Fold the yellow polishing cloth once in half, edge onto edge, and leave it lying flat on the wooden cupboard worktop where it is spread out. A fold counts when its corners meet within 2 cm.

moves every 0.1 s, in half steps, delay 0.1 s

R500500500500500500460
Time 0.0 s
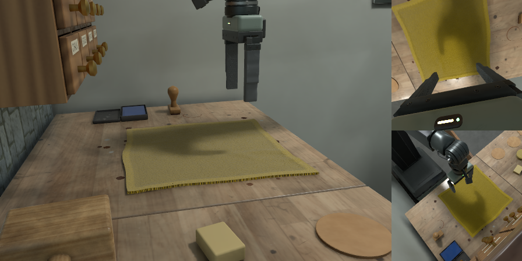C519 R519545425500600500480500598110e543478433

R501500509500500506460
R503498523498500514460
R509494541494502524460
R510490554492502534462
R510482563494502539500
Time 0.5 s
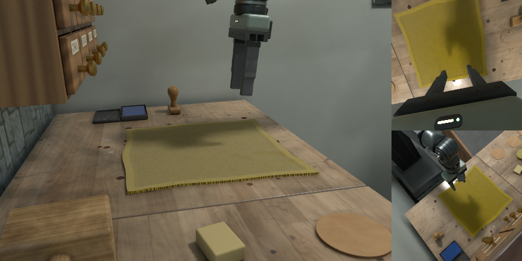C519 R520544433483599496481501598032e556478443

R510474563494502541500
R510468563494502541500
R510462563494502541500
R510454563494502541500
R510448563494504541500
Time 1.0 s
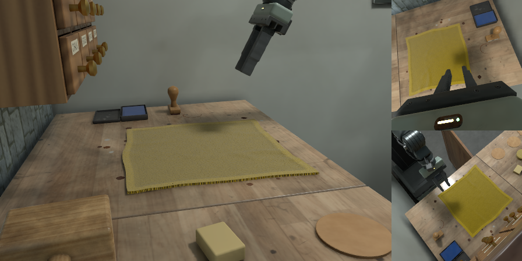C519 R523536448451587491482500598032e578478458

R510452554495502533500
R508464538496502524500
R502478520498502514500
hold
R499498502
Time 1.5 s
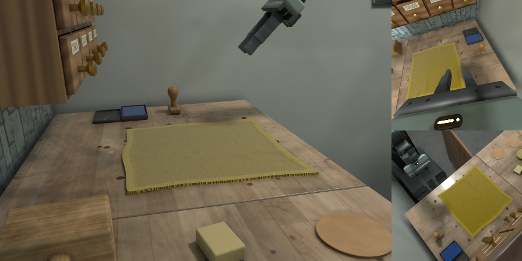C519 R525526459432573489484500599032e595478470

hold
hold
R500504500
R500514500e500514500
R500528500e500528500
R500542500e497538501
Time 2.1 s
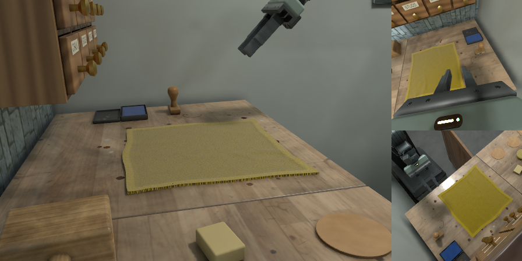C519 R525528459432573490485500599032e595479470

R500552500e496544500
R500556500e492544499
R500554500e494544500
R500550500e498544499
R500548500e500544500
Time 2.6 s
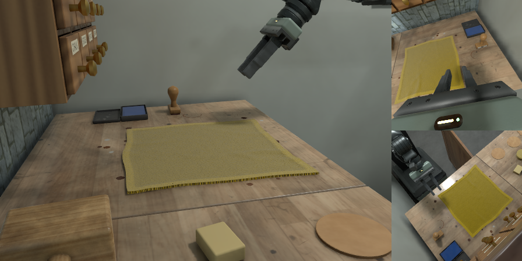C519 R525542459434574490485500599032e594491470

R500548500e500544500
R500550500e497544501
R500550500e497544501
R500550500e500544500
R500544500e504544502
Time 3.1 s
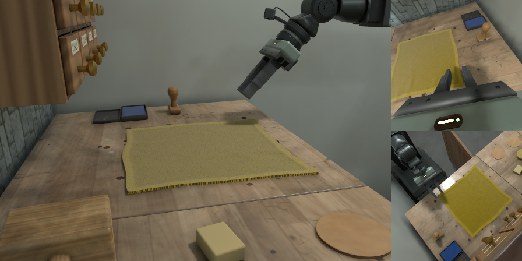C519 R525554459433574490484500599032e594503470

R500532500e508540501
R502516501e506522502
hold
R500498500
hold
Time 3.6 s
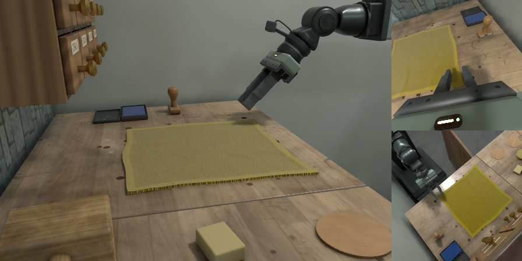C519 R525560459432573489484500599032e595511470

hold
R506512502501500492500
R509524504503498484500
R508534506503498477500
R505538504505500474500
R502534501504500476500
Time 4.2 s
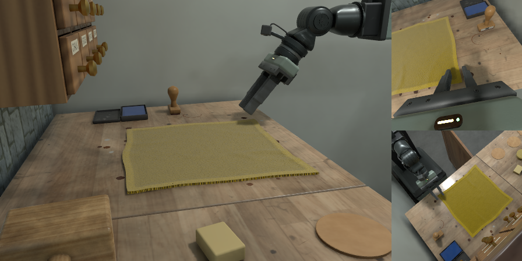C519 R527565460442581490484500599032e589511470

R502526501504500480500
R502516501504500486500
R500508500501500492500
R500506500
hold
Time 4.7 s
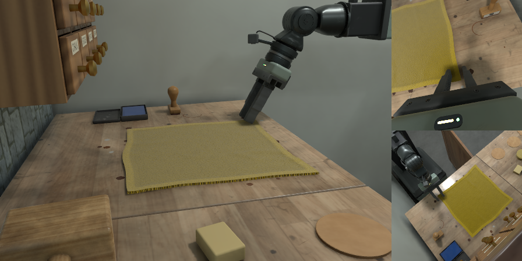C519 R527569460453588492484500599032e583511469

hold
R501502498502498501490
R500500496501498503480
R500500494
R501500492502500501468
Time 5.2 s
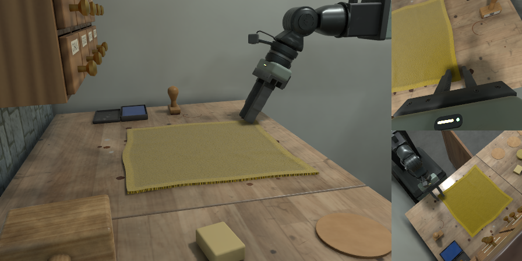C519 R527569460452587491483501599032e584511470

R500500496
hold
hold
hold
hold
R497490497504502510500
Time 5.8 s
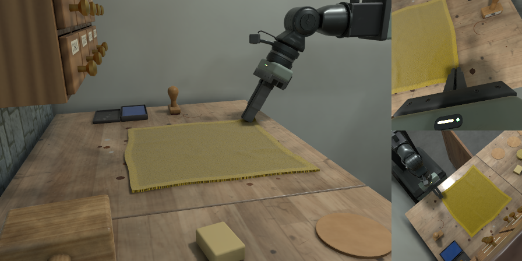C519 R527569459452587492483500599003e584511469

R496478494507502520500
R496464490514504530500
R496452483520508535500
R498446475527510533500
R498442469533510529500
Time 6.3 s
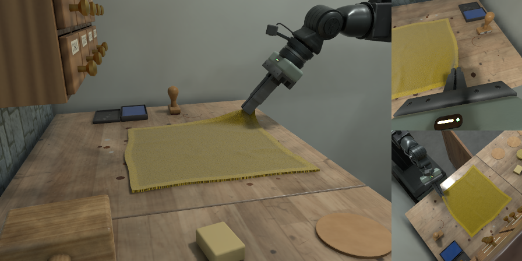C519 R526560455432573507491482598003e596511457

R499444462536512524500
R501448457537514520500
R504450450539516515500
R506450440542520509500
R508454430542520505500
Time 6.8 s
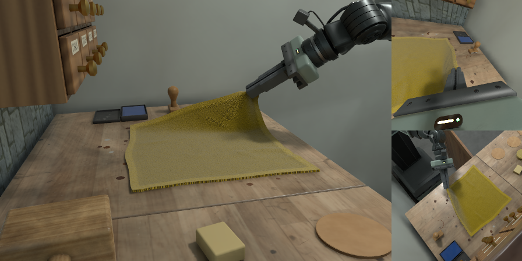C519 R527547444424555536507452587003e600511436

R510460424538520499500
R515470419530518495500
R517480414525514493500
R521492409517510492500
R522504407508508491500
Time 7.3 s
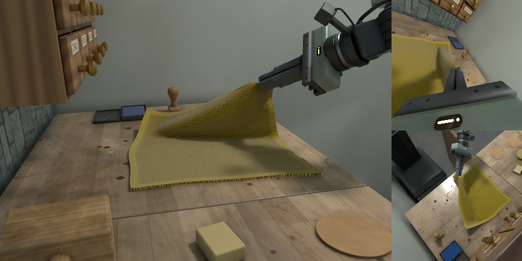C519 R531539422433543561517428568003e595511400

R524520408495502491500
R524530412485496494500
R521528435484494496500
R513524458486494496500
R506516481
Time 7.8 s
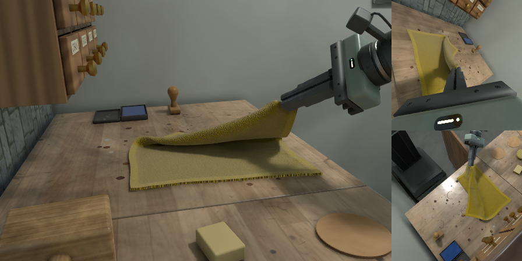C519 R537545400436551558512432573003e597511380

hold
hold
R500500500500500500500
hold
R505510489494498500500
R512524477486494496500
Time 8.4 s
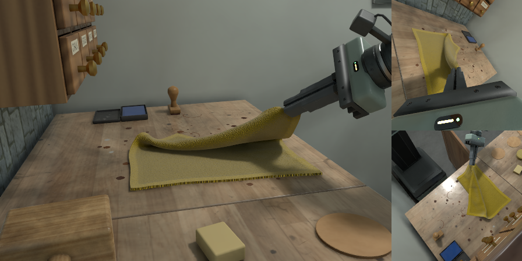C519 R538547398436554555511436576003e598511379

R520538469476492494500
R525548467469490491500
R523552471464488487500
R519554475465490485500
R515550480466492483500
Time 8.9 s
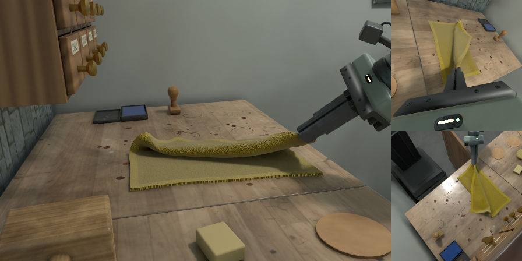C519 R543557390437569535500455589003e602511384

R513546484469492480500
R509534493478494484500
R506520496487496490519
R503510499493498495500
hold
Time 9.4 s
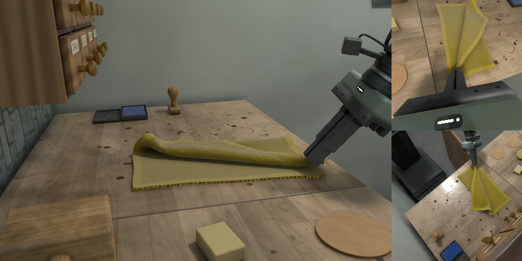C519 R545566387445582516491475596003e600511393

hold
hold
hold
R494486504502504510500
R484470513504508521510
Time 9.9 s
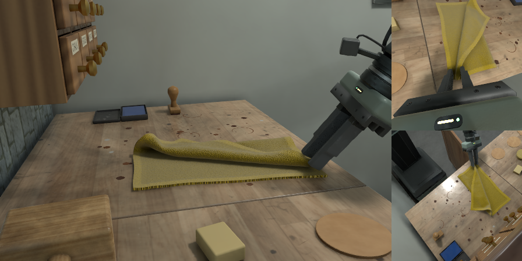C519 R545565388444581517492475596022e601511394

R463462532502518527500
R440460550496530529500
R423466563493536527500
R418472565491538522500
R418480565489536517500
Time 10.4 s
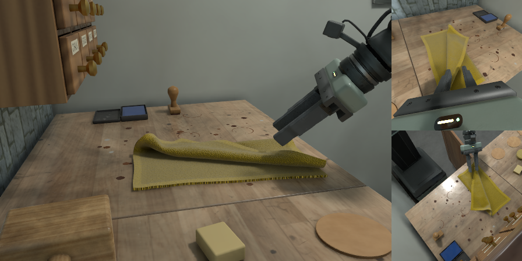C519 R531557399433568529520479596032e596511396

R423484563489532515500
R423488565490530513500
R420492566489530511500
R418496565489530511500
R420500566490526509500
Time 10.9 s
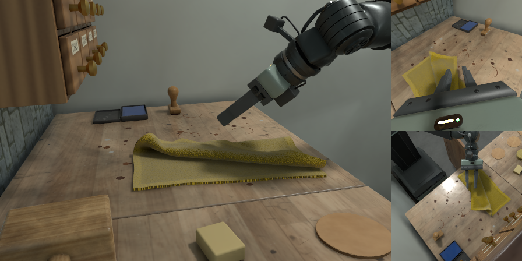C519 R506554419437564544553494585032e570511403

R421506564490520502500
R427512560490514498500
R446516545491506496500
R469518526492500492500
R487510510
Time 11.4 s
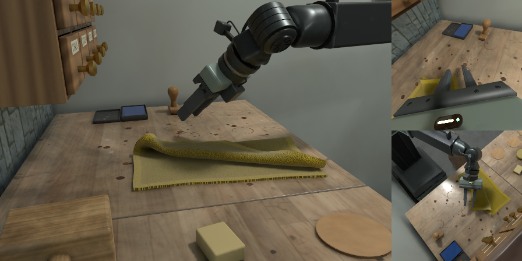C519 R490557432443569545562500578032e552511412

R497502501
hold
hold
R501506487497498497500
R504516476494496493500
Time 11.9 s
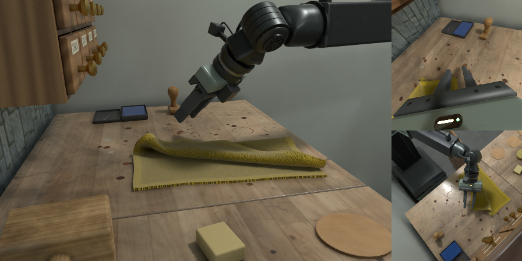C519 R489559432445571543561500579032e549511414

R504532471487494484500
R502544475483492478500
R502542486484492476500
R502532494484496480500
R501518498488500486500
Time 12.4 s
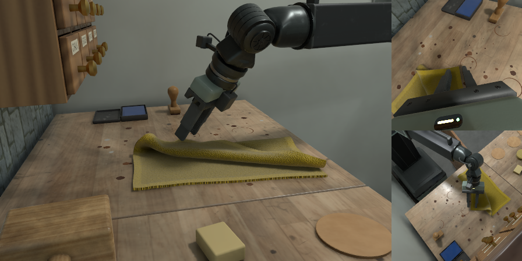C519 R490568427456585530557500582032e542511417

R501510498495500491490
R499504497
R497500497498500499480
R495500496
R497500497500500500494
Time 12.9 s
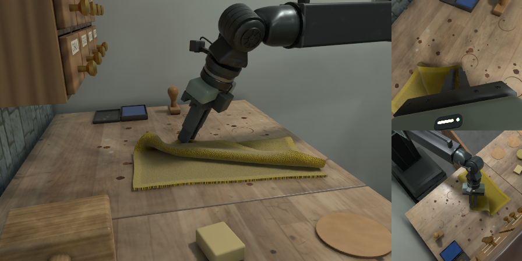C519 R490569426459587528557500582012e540511417

R499500497500500500494
hold
R498500499
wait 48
R500492496507502503500
R498482490517502505500
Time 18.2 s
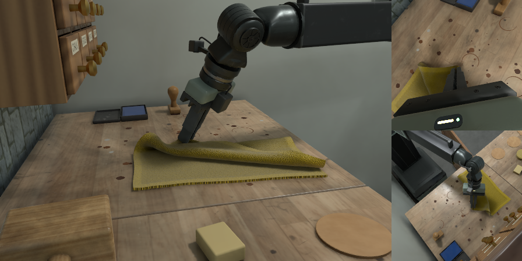C519 R490569425459587528557500582004e540511417

R497470481528500505500
R493458475540498504500
R492452468544496499500
R491452466545492495500
R490454463543488490500
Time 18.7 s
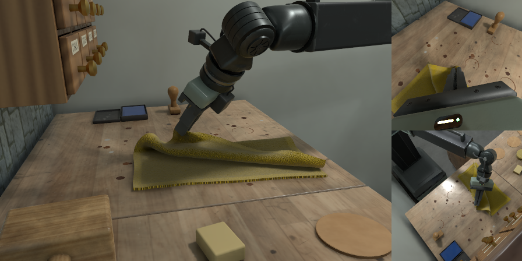C519 R488561420456574551556479580004e539511398

R489458460540486487500
R487460453536478487500
R485464444530470491500
R481472438523464492500
R479484431516462494500
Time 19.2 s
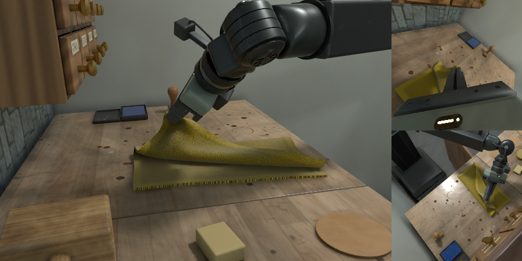C519 R485550408452558566538446575004e538511378

R475502420502460494500
R474516413492460494500
R479520432486470496500
R487518460486484498500
R493512482490492498500
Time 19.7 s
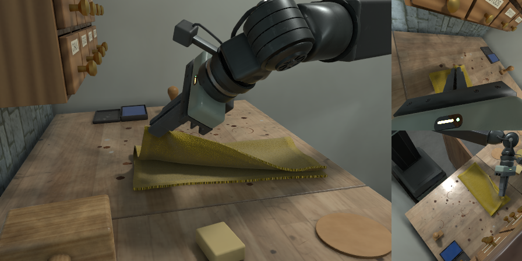C519 R479551387435560547508444582004e542511371

hold
hold
hold
hold
R499512491491498496500
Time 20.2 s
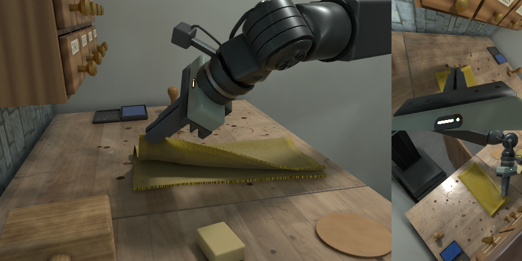C519 R478552385434562543505447585004e542511371

R497528481482496492500
R494540478475492487500
R492546477470490483500
R490544478466490483500
R485538483465490485500
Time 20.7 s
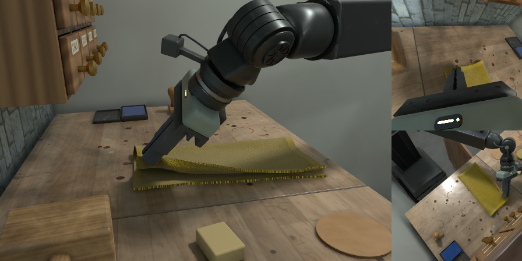C519 R476561380439575525495465594004e538511376

R488526488472492488500
R492514494482494492500
hold
hold
R501500498
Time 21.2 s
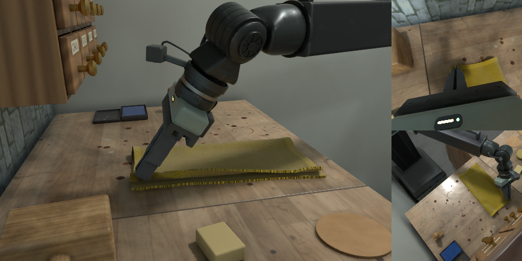C519 R474566378444583508488483598004e533511386

hold
R500500500500500500518
hold
hold
hold
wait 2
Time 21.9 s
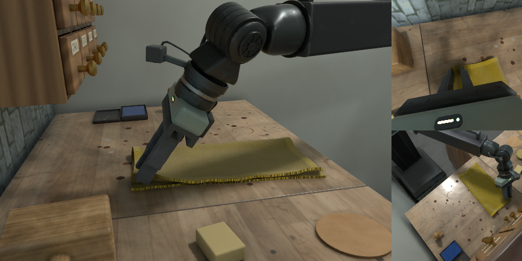C519 R474566378444583508488483598022e533511386

R502496501499500502500
R502484501500500511500
R502468501500500522534
R506448502497498533500
R513434505491494542540
